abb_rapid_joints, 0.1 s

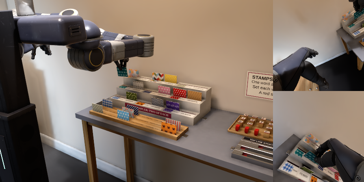R joints 11 88 -86 81 43 -89 76, 596 -22 224, 12 -12 -99, 98 -15 13, 0, tips 15 39 125, 24 54 125, 6 53 126, -10 40 61, -21 40 56. L joints -24 110 70 121 -80 -102 -95, 372 351 319, 0 0 -100, -100 0 0, 96, tips 15 12 123, 21 -106 124, 4 -106 125, -13 -107 122, -28 -104 102. Torso joints 569. Base. Camera -626 -808 589, 82 47 -33, 48 -88 -5
T_ROB_R: MoveAbsJ [10.6,88.0,-86.4,80.7,42.6,-88.5,76.2], vmax, fine, tool0;
T_ROB_R: g_MoveTo 0.0;
T_ROB_R: Set_thumb [15.2,39.0,124.5];
T_ROB_R: Set_index [24.0,53.6,125.4];
T_ROB_R: Set_middle [6.0,53.1,125.7];
T_ROB_R: Set_ring [-9.6,40.5,61.1];
T_ROB_R: Set_little [-21.2,40.0,55.7];
T_ROB_L: MoveAbsJ [-24.4,109.5,69.6,120.7,-80.2,-101.9,-95.4], vmax, fine, tool0;
T_ROB_L: g_MoveTo 96.0;
T_ROB_L: Set_thumb [15.1,12.0,123.1];
T_ROB_L: Set_index [21.1,-105.7,124.2];
T_ROB_L: Set_middle [4.0,-106.2,125.3];
T_ROB_L: Set_ring [-12.5,-106.9,121.5];
T_ROB_L: Set_little [-28.1,-104.4,102.2];
Set_torso [569.0];
Set_base [0.0,0.0,0.0];

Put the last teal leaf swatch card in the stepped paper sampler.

T_ROB_R: MoveAbsJ [5.0,86.5,-88.0,68.0,39.8,-82.8,72.7], vmax, fine, tool0;
T_ROB_R: g_MoveTo 0.3;
T_ROB_R: Set_thumb [15.3,43.2,123.4];
T_ROB_R: Set_index [23.1,52.2,125.3];
T_ROB_R: Set_middle [5.8,50.9,124.8];
T_ROB_R: Set_ring [-9.7,40.5,60.9];
T_ROB_R: Set_little [-20.9,40.1,55.7];
T_ROB_L: MoveAbsJ [-24.4,109.7,69.4,120.6,-80.4,-102.1,-95.2], vmax, fine, tool0;
Set_torso [568.1];
